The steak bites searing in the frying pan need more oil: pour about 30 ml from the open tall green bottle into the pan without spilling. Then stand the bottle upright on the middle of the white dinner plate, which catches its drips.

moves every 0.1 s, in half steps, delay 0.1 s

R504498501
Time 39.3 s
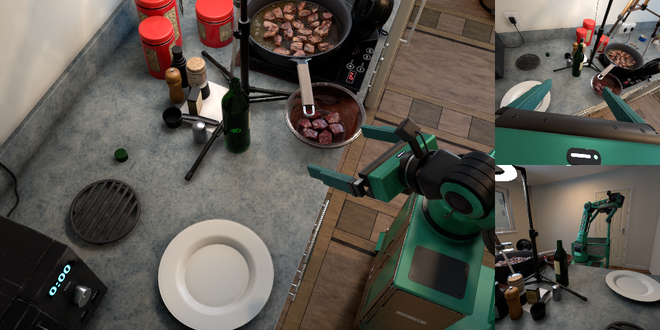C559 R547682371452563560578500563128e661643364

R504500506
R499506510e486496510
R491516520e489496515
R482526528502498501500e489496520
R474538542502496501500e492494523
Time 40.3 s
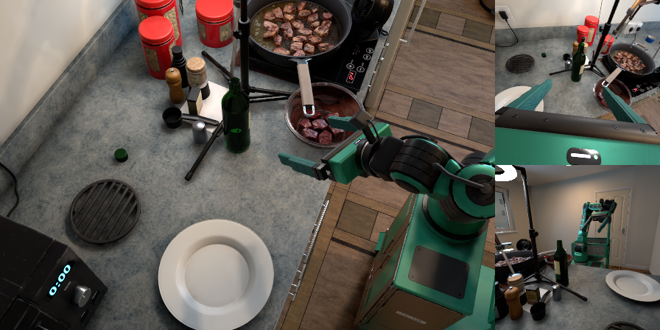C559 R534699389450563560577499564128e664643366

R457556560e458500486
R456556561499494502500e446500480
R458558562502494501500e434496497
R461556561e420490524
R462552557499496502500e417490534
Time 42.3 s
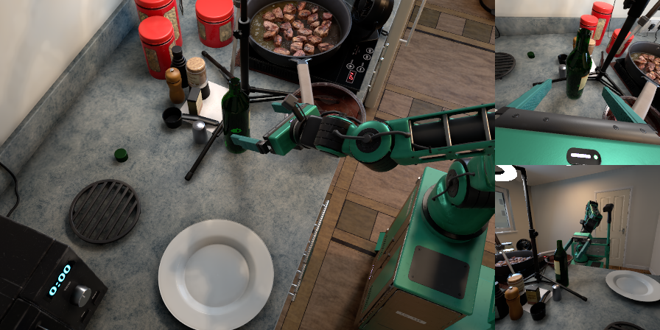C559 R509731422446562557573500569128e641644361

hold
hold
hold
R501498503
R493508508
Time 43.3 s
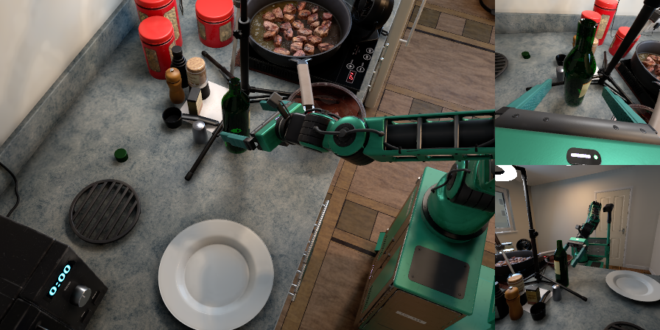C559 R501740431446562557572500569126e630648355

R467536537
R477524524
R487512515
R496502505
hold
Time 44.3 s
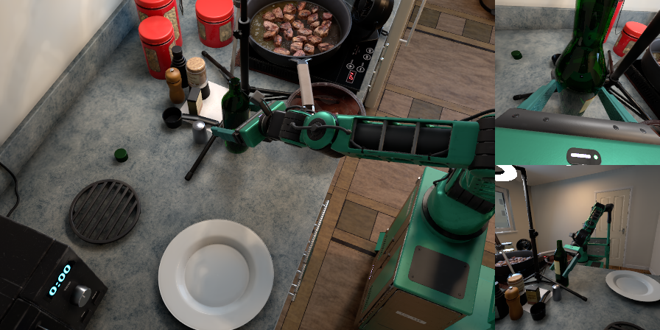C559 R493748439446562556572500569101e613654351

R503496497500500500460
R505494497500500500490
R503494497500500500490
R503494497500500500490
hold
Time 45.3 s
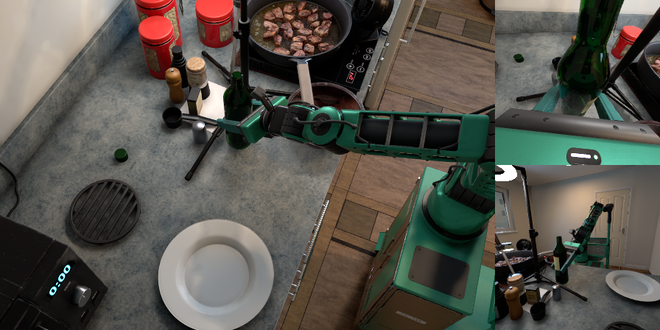C559 R494741438446562556572500569071e617652353

R528420486e524490510
R523436489e508498501
R516456490e492502497
R510474495e479508493
R508486496e469512486
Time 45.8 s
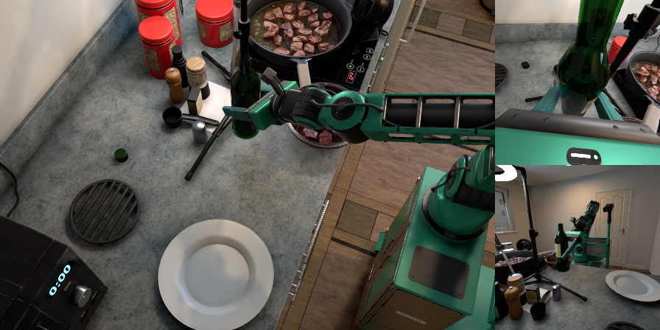C559 R499727436446562556572500569071e630646360

Re465512484
hold
hold
R509490499497500501500
R513488500495500503500
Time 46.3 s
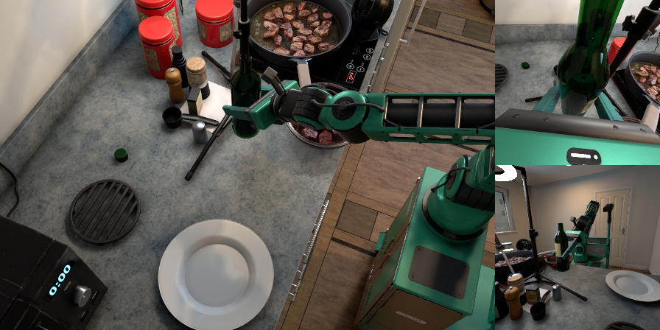C559 R499727436446562556572500569071e630646360

R520484504488500504500
R528478505481500506500
R539474511476500509500e522486556
R545476523476504509500e514494521
R558490591479510506500e520488629
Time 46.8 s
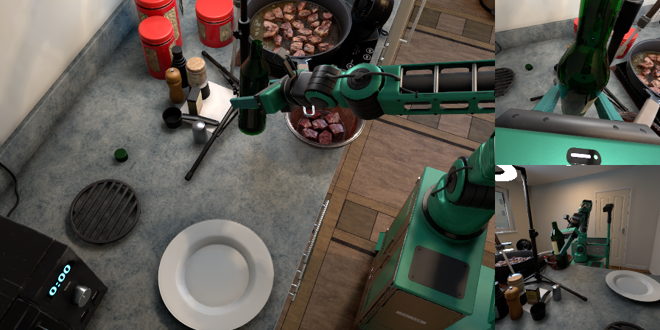C559 R504725440443568546572515567071e639642374

R557496576480510504500e538492717
R524486472477492507500e540504716
R530464442475488511500e548514640
R536480487474496508500e530516575
R535490520468498508500
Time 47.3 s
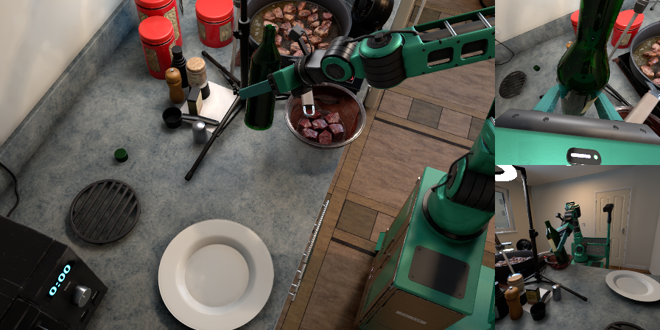C559 R509723442438572531570532564071e651643415

R537482521465498510500
R535482522467500510500
R534484524467500510500
R529486528465498510500
R525490533466498508500
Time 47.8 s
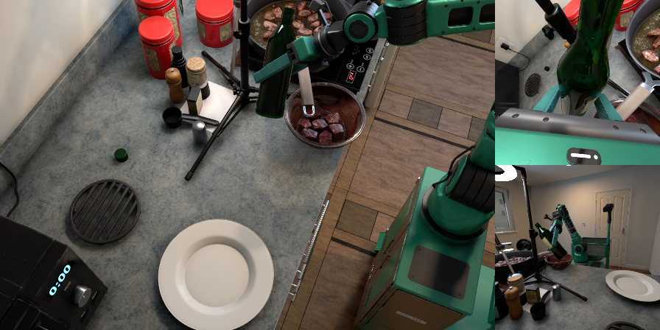C559 R517720449431572508565557550071e668651438

R521492539466498508500
R517494539465498510500
R517496546465500510500e500570597
R515496543466500508500
R515496545466500508500
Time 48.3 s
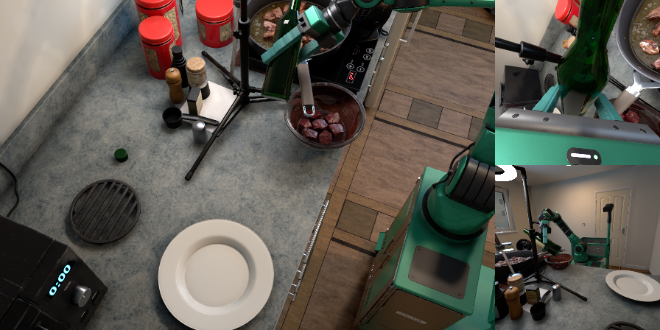C559 R521719460426565484560575530071e678666459

R515494543467498510500
R515496543469498511500
R511496535474500508500
R510494528479500506500
R508494520484500503500
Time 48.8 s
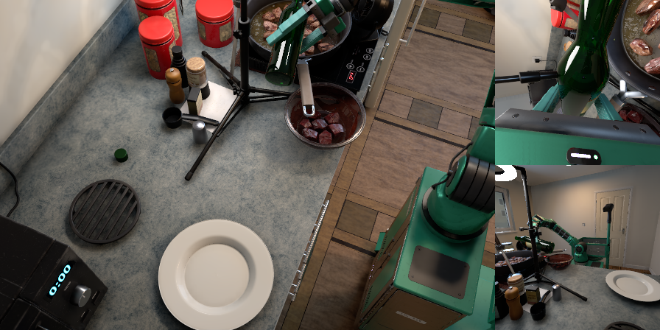C559 R524720471422553467553584508071e683685476

R506494513491500503500
R506494502496500501500
hold
hold
hold
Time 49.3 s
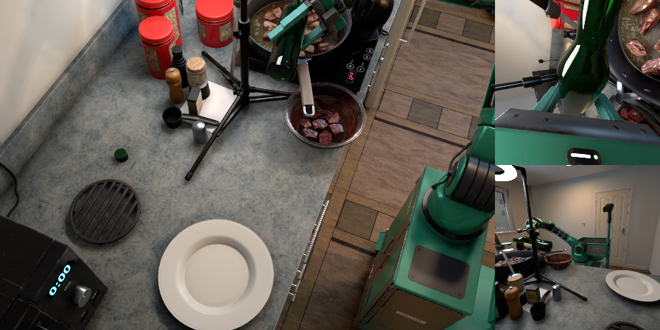C559 R525720474421550464552585503071e684690480

hold
hold
hold
hold
hold
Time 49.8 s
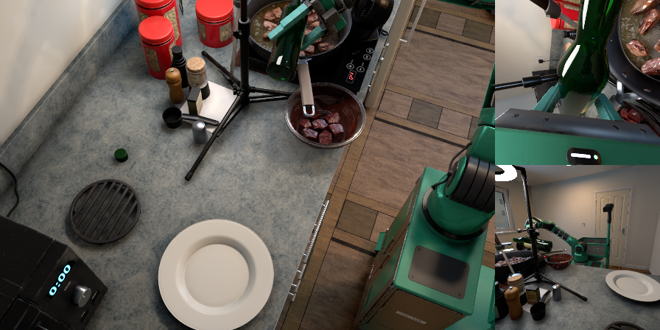C559 R525720474421550464552585503071e684690480

hold
hold
hold
hold
hold
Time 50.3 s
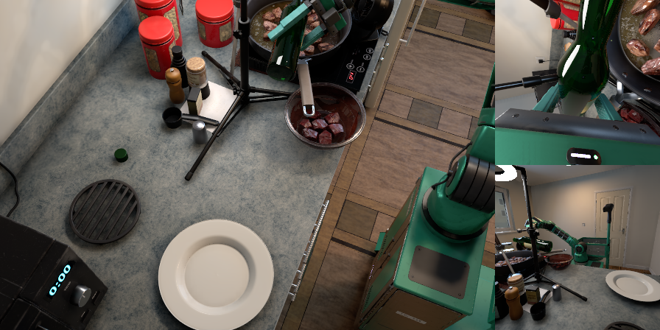C559 R525720474421550464552585503071e684690480

hold
hold
hold
hold
hold
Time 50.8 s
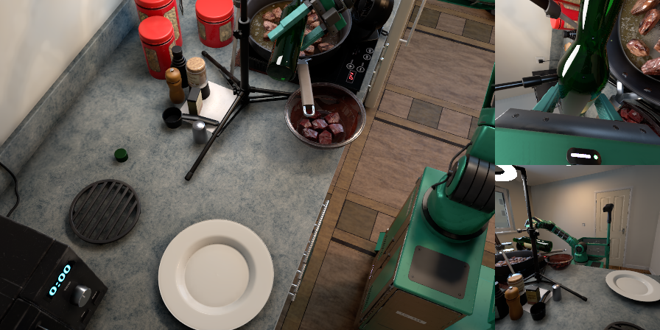C559 R525720474421550464552585503071e684690479

hold
R503488497491500503500
R503482497481498506500
R503482497477498505500
R502482494477500505500
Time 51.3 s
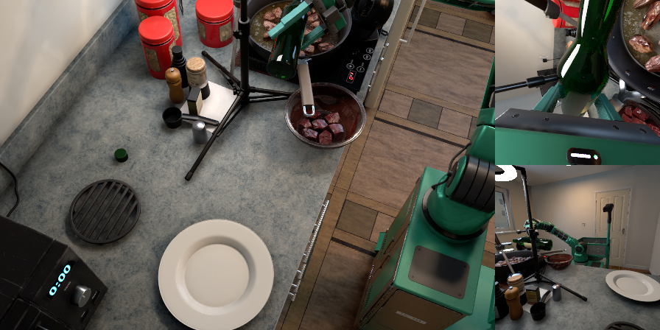C559 R524718473420544459550586495071e684694482

R503482497482500504500
R504488499489500503500e474534527
hold
R503494497
hold
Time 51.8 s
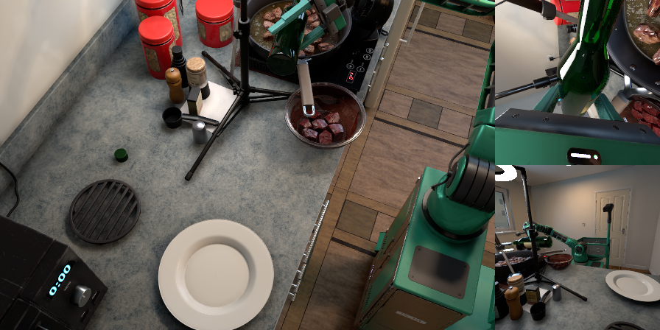C559 R524716473419537454548586485071e685702487

hold
hold
hold
hold
hold
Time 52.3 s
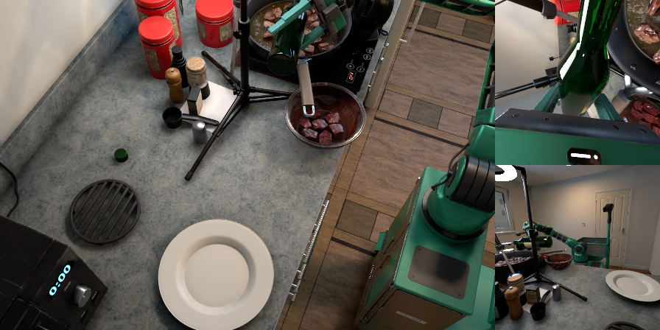C559 R524716473419537455548586485071e685702487

hold
hold
hold
hold
hold
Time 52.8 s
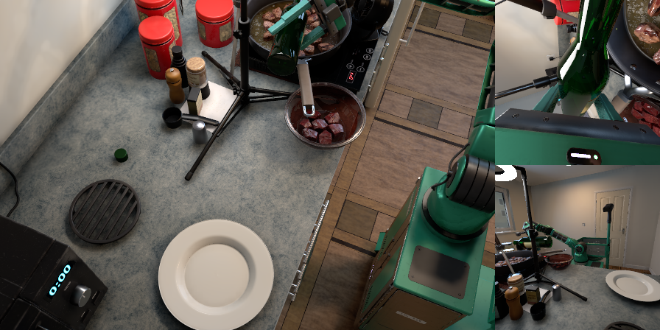C559 R524716473419537455548586485071e685702487

hold
R504498501504500501500
R504500501509500499500
R504504501516500495500
R505510504523500493500
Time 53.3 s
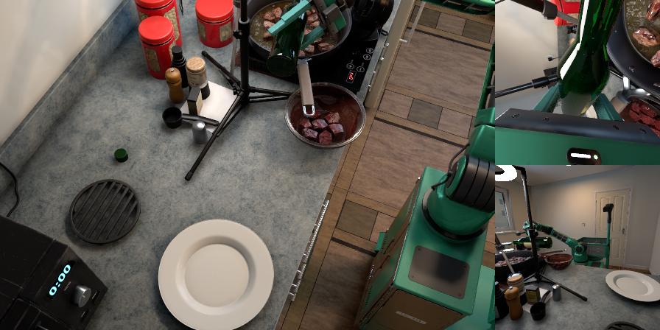C559 R524717473420540456549587489071e685701486

R505514504530500493500
R505516504534500492500
R503512492536502493500
R499506478536502493500
R494498460537500491500e453430451
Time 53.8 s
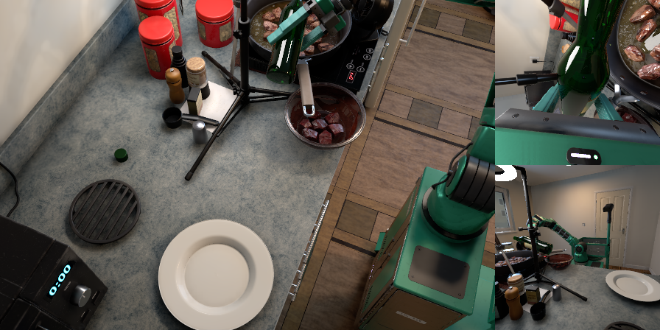C559 R524722473423557472555582515071e683683475

R492492447535502490500
R490488436534502492500
R490484429534502492500
R488484429532500492500
R487484430532498492500e435444430
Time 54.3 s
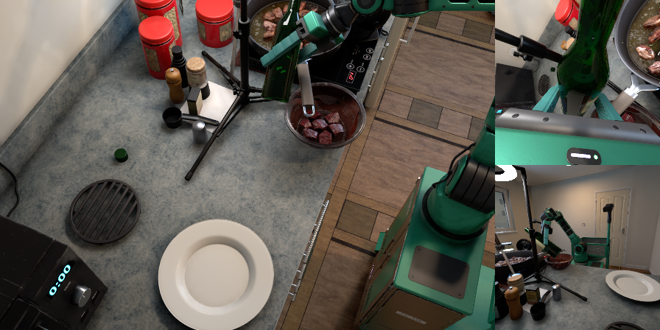C559 R520720457428569495562567541071e676662454

R485486432531494496500e437454437
R485488425533490496500e437458437
R484490427532486498500e438464439
R482492427530484499500e439470442
R482494429528482499500e439472442
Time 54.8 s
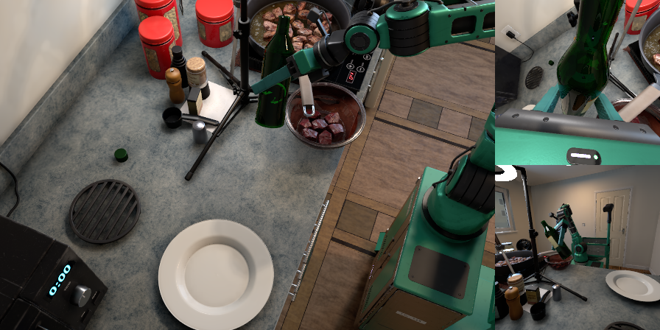C559 R515719438431571512560547564071e667649434

R480494426530480499500e437472435
R480494428530482497500e438474427
R479494424530482497500e438476420
R480494426530482499500e442478415
R480496426530480499500e445480410
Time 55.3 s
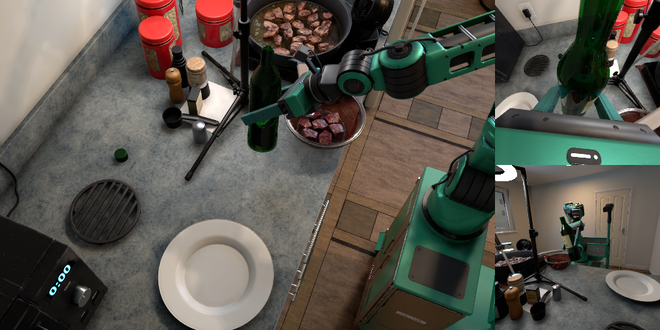C559 R507718419429568521548524585071e657644419

R476498420526480498500e447484405
R475502416522480499500e450486403
R474508407515478501500e454490403
R473514403508478501500e457494401
R473518398506476502500
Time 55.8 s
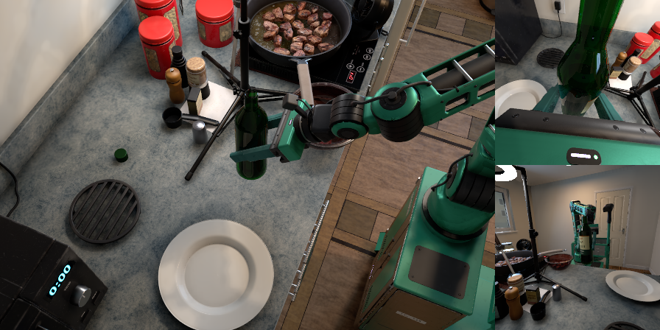C559 R499720396426564520530505595071e648641403

R471520396504476501500
R471522396502476501500
R469522395502476501500
R471520398501476503500e450514391
R469520395501476503500
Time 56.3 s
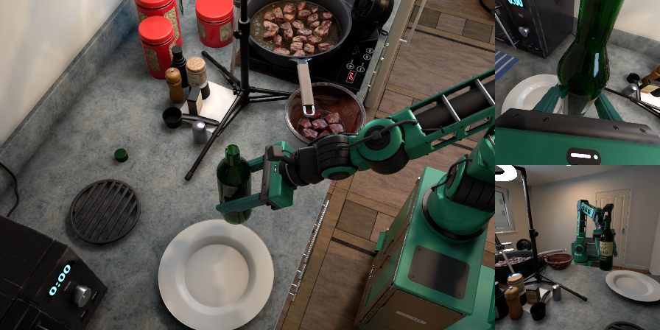C559 R489727369422562505509502600071e641641384

R476516406502478501500
R479514424502482501500
R486508447500488500500
R492504468500492500500
R499498485
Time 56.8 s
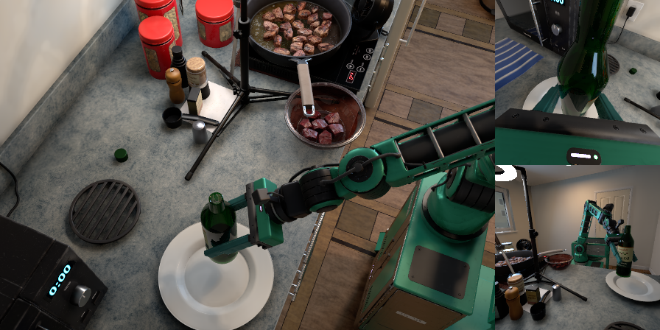C559 R482732348422562493492501600071e634644367

R504494495
hold
hold
hold
hold
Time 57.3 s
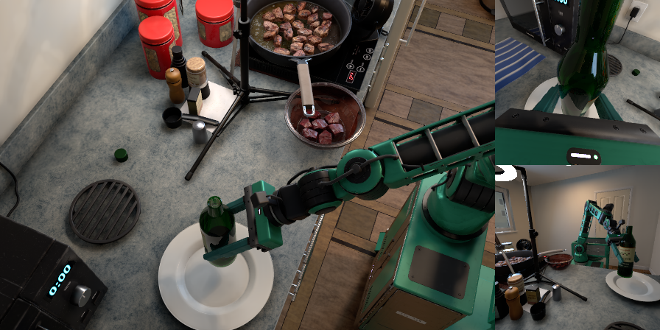C559 R482733347422562492491501600071e633644366

R504494499502500501500
hold
hold
hold
hold
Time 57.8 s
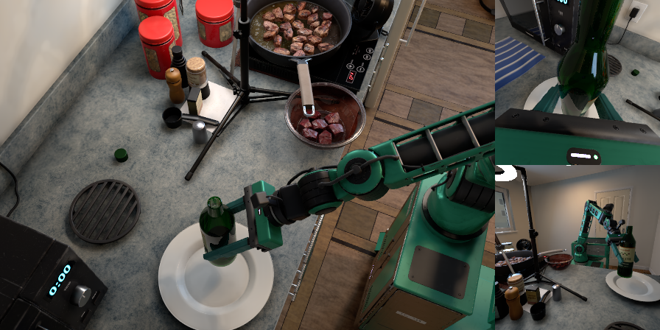C559 R482733347422562493491500600071e633644366

hold
hold
hold
hold
hold
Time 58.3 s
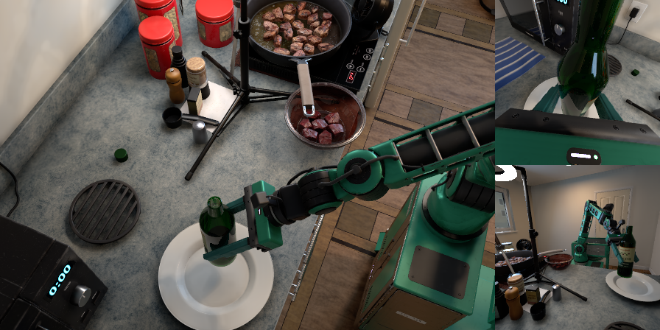C559 R482733347422562493491500600071e633644366

hold
hold
hold
hold
hold
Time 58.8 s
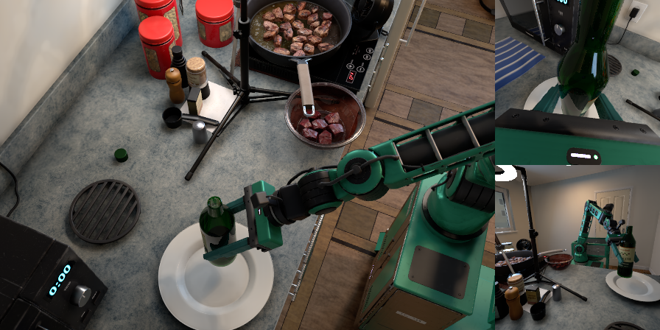C559 R482733347422562493491500600071e633644366

hold
hold
hold
hold
hold
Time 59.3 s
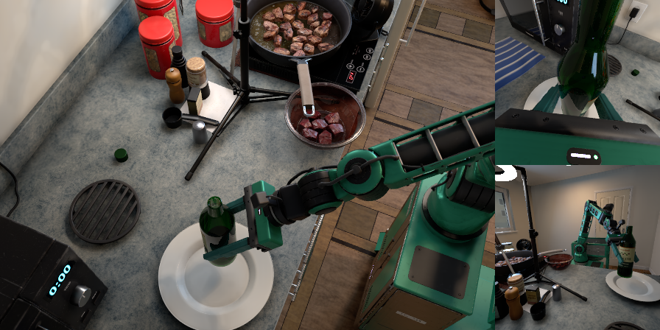C559 R482733347422562493491500600071e633644366

R502500488
R497506476
R493518464
R492528461
R494536466
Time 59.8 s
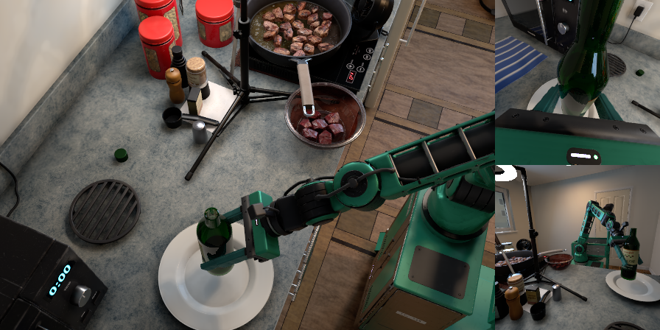C559 R480736341422562493491500600071e631646362

R499540478
R503532492
R503522497
R504512499
R504502499
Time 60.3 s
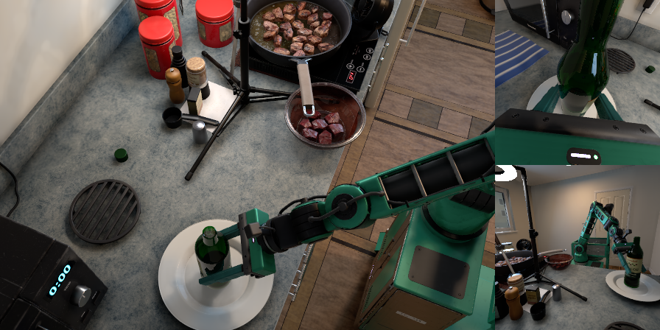C559 R479746338422562493491500600071e626649353

hold
hold
hold
hold
R505496497
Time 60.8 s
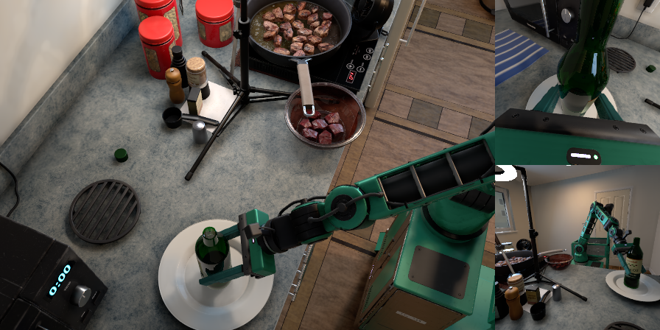C559 R479747338422562493491500600071e626649353

R505502497
R504506499
R504496499
hold
hold
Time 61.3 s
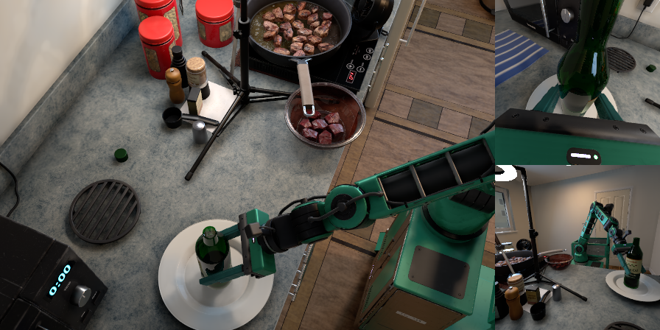C559 R479747338422562493491500600071e626649353

hold
hold
hold
R503498497500500500540
R503498497500500500540
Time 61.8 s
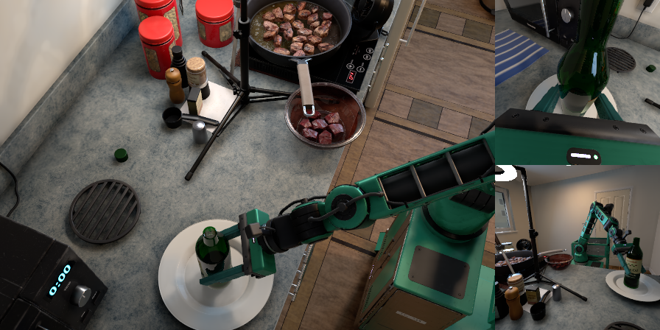C559 R479747338422562493491500600071e626649353

R503498497500500500540
R503498497502500501540
R503498497500500500540
R503498499500500500533
hold
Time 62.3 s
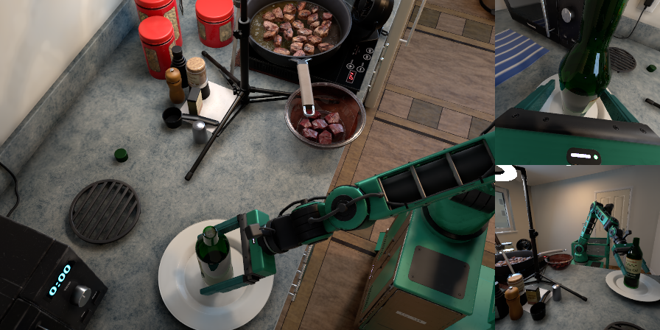C559 R479747338422562493491500600111e626649353

hold
R504494499
R513488500
R527478501
R546464502
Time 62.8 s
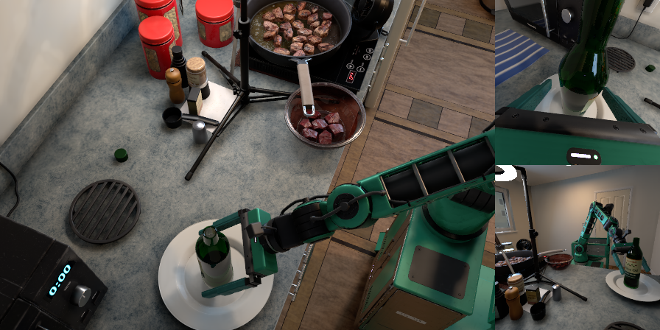C559 R481746338422562493491500600128e626649354

R562452504501500496500
R574444506501500492500
R575444504502500488500
R573448503503502486500
R565454502502502488500
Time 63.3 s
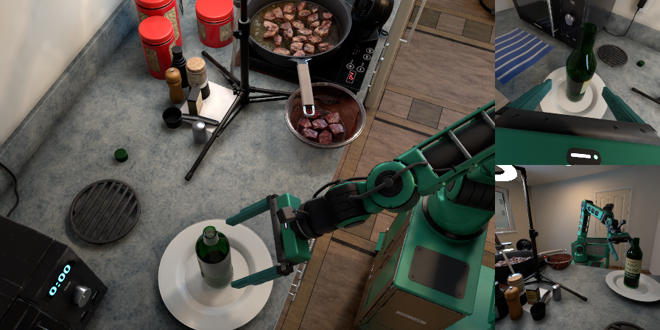C559 R498733339426567493490500600128e639642374

R547466503501500490500
R529480501500500494500
R515490499
R507494498501500498500
hold
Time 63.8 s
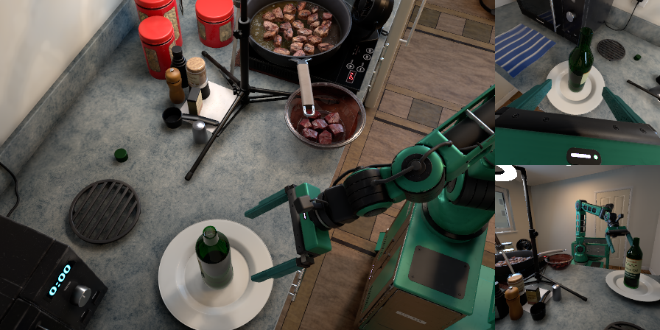C559 R507727340430572493491500600128e644640387

hold
hold
hold
R503500497
hold
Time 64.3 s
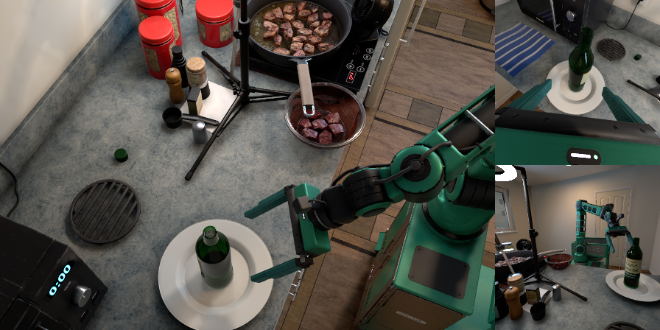C559 R506727340431572494491500600128e644640387

hold
hold
hold
hold
hold
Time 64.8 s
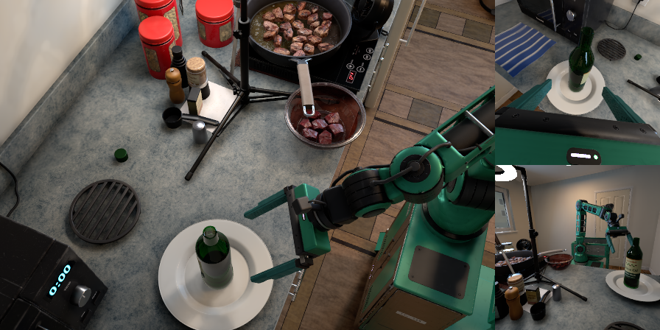C559 R506727340431572494491500600128e644640387

hold
hold
hold
hold
hold
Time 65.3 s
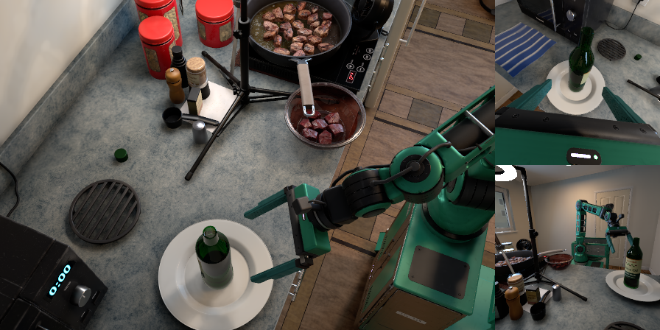C559 R506727340431572494491500600128e644640387

hold
hold
hold
hold
